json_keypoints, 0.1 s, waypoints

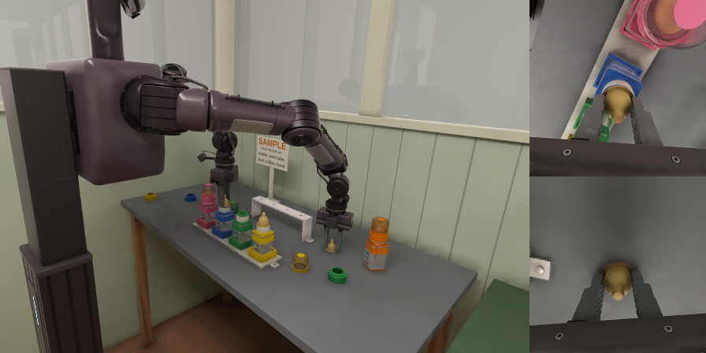R 588 -359 18, 0 0 -100, 25 -97 0, 30. L 393 -35 134, 0 0 -100, 95 31 0, 29. Base. Camera -276 -826 518, 71 65 -27, 68 -73 4
{"right": {"points": [588.8, -359.0, 138.0, 582.0, -334.7, 18.0, 594.7, -383.4, 18.0]}, "left": {"points": [393.3, -35.0, 254.4, 416.4, -27.4, 134.3, 370.0, -42.5, 134.4]}, "base": [0.0, 0.0, 0.000]}

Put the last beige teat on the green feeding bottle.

{"right": {"points": [588.3, -359.6, 139.1, 583.8, -338.8, 19.0, 594.4, -380.5, 19.1]}, "left": {"points": [392.4, -35.2, 255.3, 423.7, -25.5, 135.3, 361.6, -45.7, 135.2]}, "base": [-0.1, -0.2, 0.000]}
